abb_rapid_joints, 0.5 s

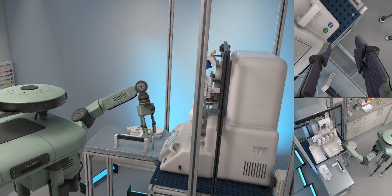R joints -41 113 66 80 54 105 60, 709 -101 218, -8 -30 -95, -92 40 -6, 44. Torso joints 612. Base. Camera -350 -847 785, 78 56 -28, 59 -81 2
MoveAbsJ [-41.2,112.8,65.9,80.1,53.9,104.7,60.0], vmax, fine, tool0;
g_MoveTo 43.5;
Set_torso [611.9];
Set_base [0.0,0.0,0.0];

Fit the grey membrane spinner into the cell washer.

MoveAbsJ [-46.5,109.1,70.2,72.1,58.9,93.4,45.7], vmax, fine, tool0;
